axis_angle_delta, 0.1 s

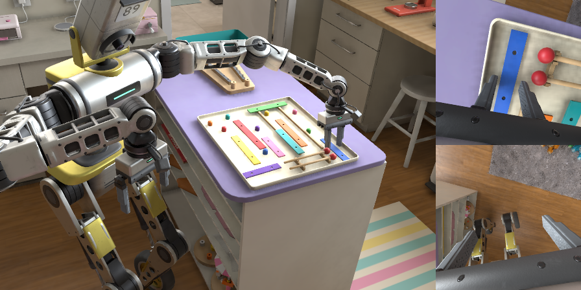R 364 -175 1018, 0 0 -100, 0 -100 0, 110. L 483 586 802, 15 -8 -99, -46 -89 0, 37. Base. Camera 979 -707 1719, -50 65 -58, 78 62 2

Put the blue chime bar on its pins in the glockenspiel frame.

right position: 0.0 0.0 0.0
left position: 0.0 0.0 -0.4; rotation: 0.13 -0.91 -0.39 0.2
base: 0.0 0.0 0.0
